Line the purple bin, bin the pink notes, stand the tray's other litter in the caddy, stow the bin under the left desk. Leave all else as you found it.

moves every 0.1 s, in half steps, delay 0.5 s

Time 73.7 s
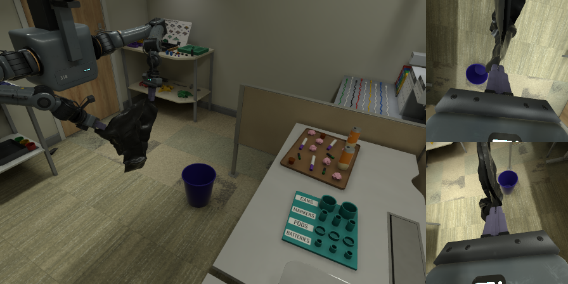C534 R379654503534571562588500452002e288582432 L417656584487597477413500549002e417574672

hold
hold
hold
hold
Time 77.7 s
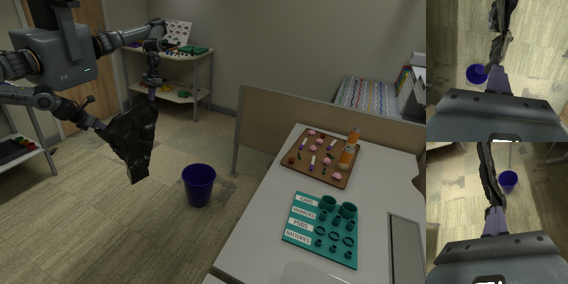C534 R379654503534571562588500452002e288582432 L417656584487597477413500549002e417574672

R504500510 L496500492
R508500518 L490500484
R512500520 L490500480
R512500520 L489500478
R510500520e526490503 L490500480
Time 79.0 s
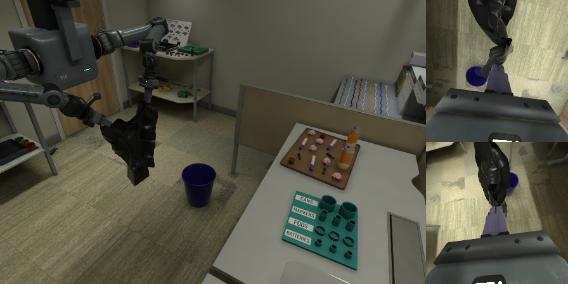C534 R383654511534571562588500452002e298580432 L413656576487597477413500549002e422571664

hold
hold
hold
hold
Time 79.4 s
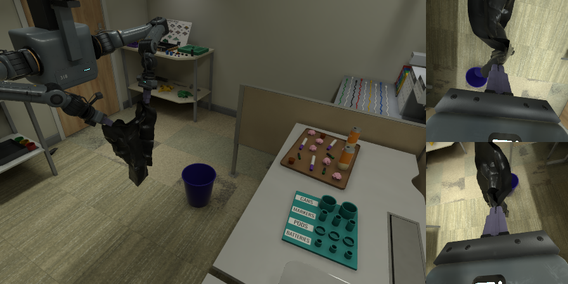C534 R384654512534571562588500452002e298580432 L412656576487597477413500549002e422571663

hold
hold
hold
hold
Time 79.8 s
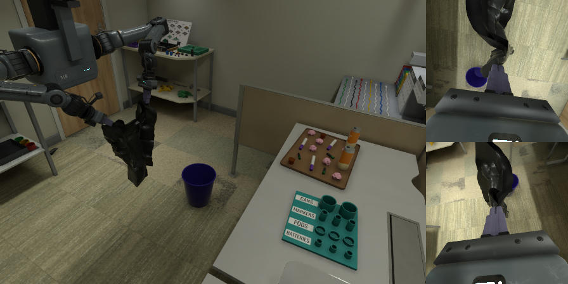C534 R384654512534571562588500452002e298580432 L412656576487597477413500549002e422571663

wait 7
R517516476496500498500 L526516485498498496500
R535530451494498496500 L551530471498498494500
R543536441494498494500 L563536464496498492500
R543536441492500494500 L563536464496498492500
R539538443492500496500 L559536469496498492500
R539536443494500494500e522504503 L559534467496500492500
R541536443494500494500 L561534465496500492500e513508466
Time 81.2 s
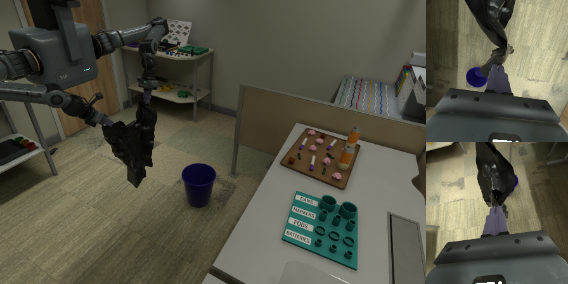C534 R386657509535571561588498452002e300581433 L415658574489597477412502548002e424573660

R541536443492500494500 L561536465496498492500
R541536443492498494500 L561534467496498492500
R541534445492498494500e526522503 L559534469496498492500
R541536443492500496500 L559534467496498492500
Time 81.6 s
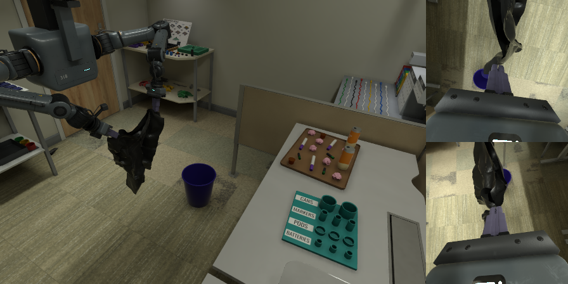C534 R395665496537573557588493453002e304582433 L429666566494596474412507547002e427576653

R537534447494500496500 L555534469496498492500
R523520465496500496500 L536522481
R508506490
hold
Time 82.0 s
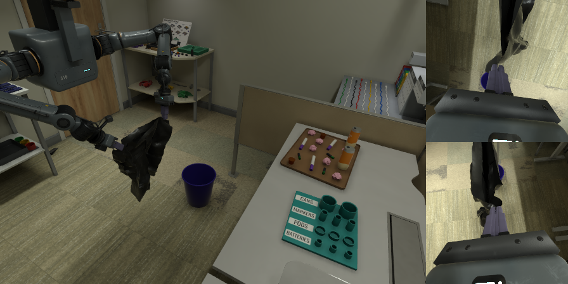C534 R404673483539574554588486455002e310586434 L442674558499596471412513546002e430579645

hold
hold
hold
R498502500 L500502500
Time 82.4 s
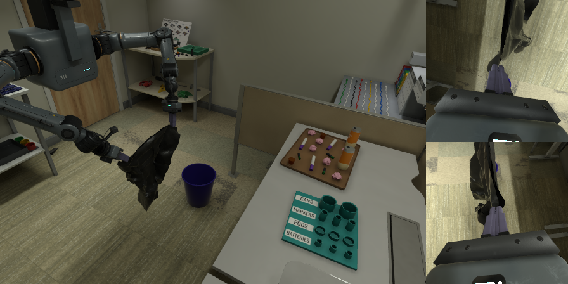C534 R411678474541575551588483455002e314588435 L452680553503595469412518545002e431582640

R498508500e498508500 L500508500e500506500
R500514500e500516500 L500514500e500514500
R500520500e500522500 L498520500e500522500
R500528500e500526500 L500528500e500528500
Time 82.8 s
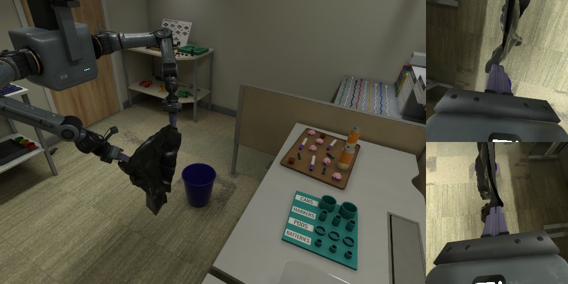C534 R411678474541575551588482455002e314588435 L452679553503595469412518545002e431582640

R500536500e500534500 L500536500e500536500
R500540500e500538500 L500540500e500538500
R500546500e500544500 L500546500e500542500
R500552500e502548500 L500550500e500548498
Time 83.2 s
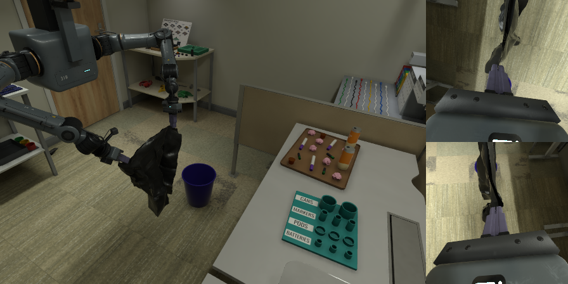C534 R410680474541575551588483455002e314591435 L452682553503595469412518545002e431585640

R500548500e500546500 L500548500e500548500
R500544500e500544500 L500544500e500546500
R502542500e500544500 L500542500e500544500
R500542500e500544500 L500542500e500542500
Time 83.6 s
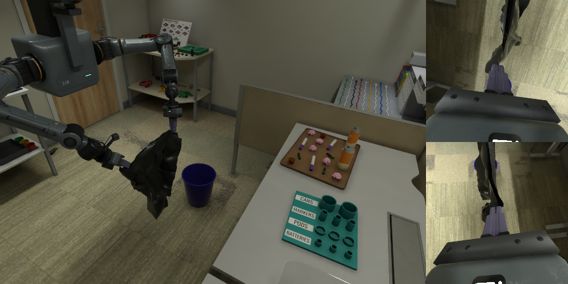C534 R410689474541575551588483455002e315600435 L452690553503595469412518545002e431593639

R500536500e498536500 L500536500e500536500
R500540498e500538500 L500540500e500540500
R500542500e500542500 L500542500e500542500
R500542500e500542500 L500542500e500542500
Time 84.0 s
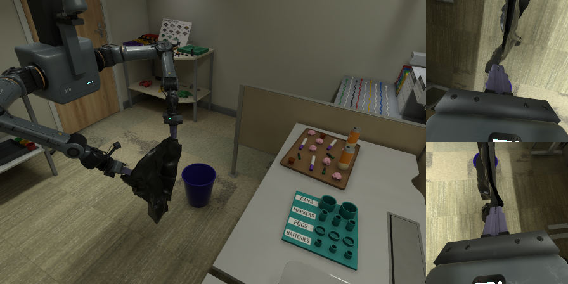C534 R410700474541575551588483455002e315610435 L451701553503595469412518545002e432604639

R500540500e498540500 L500538500e500540500
R500542500e498542500 L500542500e500542500
R500542500e500544500 L500544500e500544500
R500538500e500540500 L500538500e500540500
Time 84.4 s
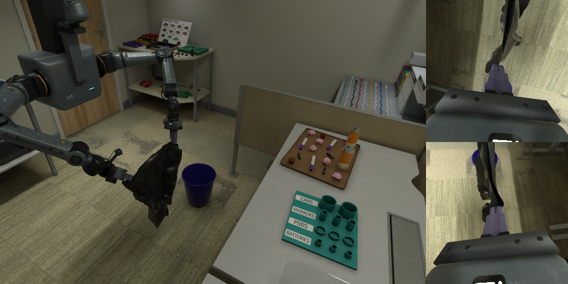C534 R411709474541575551588483455002e315619435 L451710553503595469412518545002e432612639

R500536500e500536500 L500536500e500536500
R500538500e500536500 L500538500e500538500
R500540500e500538500 L500538500e500540500
R500538500e498540500 L500538500e500540500
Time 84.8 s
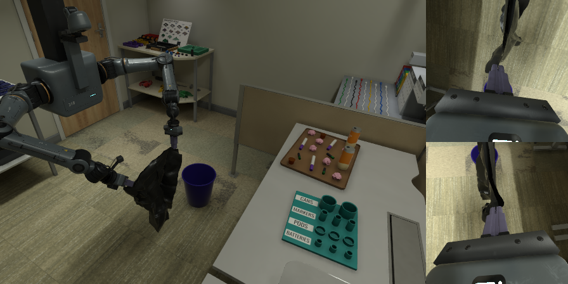C534 R411718474541575551588483455002e315628435 L451719553503595469412518545002e432622639

R500540500e498542500 L500540500e500542500
R500544500e500544500 L500544500e500544500
R500546500e500542500 L500544500e500544500
R500544500e500542500 L500544500e500544500
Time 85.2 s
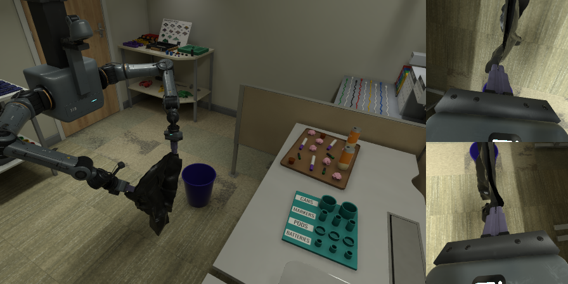C534 R411726474541575551588483455002e315636435 L451728553503595469412518545002e432630639

R500542500e498544500 L500544500e500544500
R500544500e500546500 L500544500e500544500
R500542500e500540500 L500540500e500540500
R500540500e500540500 L502540500e500540500
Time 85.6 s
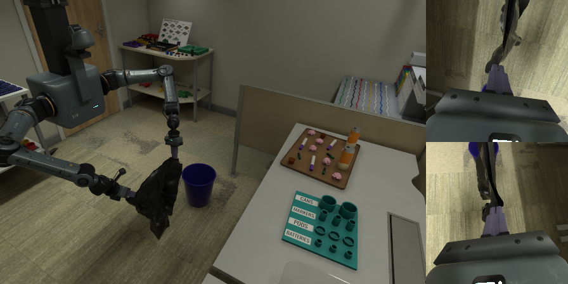C534 R411736474541575551588483455002e315646435 L451737553503595469412518545002e432640639

R500540500e500540500 L500540500e500542500
R500538498e500538500 L500538500e500540500
R500534500e498536500 L500536500e500536500
R500540500e500540500 L500540500e500540500
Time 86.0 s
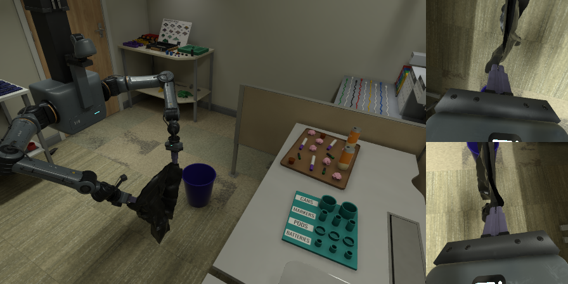C534 R410745474541575551588483455002e315655435 L451747553503595469412518545002e432649639

R500540500e500540500 L500538500e500540500
R500538500e500538500 L500538500e500538500
R500538500e500538500 L500538500e500538500
R500534500e498536500 L500534500e500536500
